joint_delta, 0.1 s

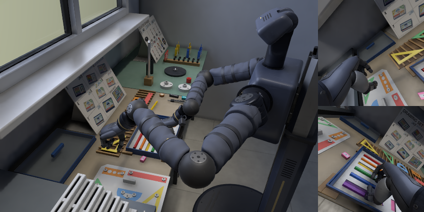R joints 66 0 -94 103 26 -84 92, 421 169 17, 2 14 -99, 97 26 5, 12, tips 17 26 106, 18 64 108, 6 44 74, -10 40 64, -22 40 57. L joints 61 84 -61 116 59 -67 52, 500 420 131, 0 0 -100, -96 -27 0, 16, tips 15 -25 124, 15 -69 125, 6 -43 74, -10 -40 66, -21 -39 59. Torso joints 555. Base. Camera -28 1054 816, 40 -75 -52, -87 -49 3

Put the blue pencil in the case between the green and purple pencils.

R520532517525518496484497t500504500m499500501r500500502l500500501 L500499500500499500501499t500500500i500500500m500500500r500500500l500500500
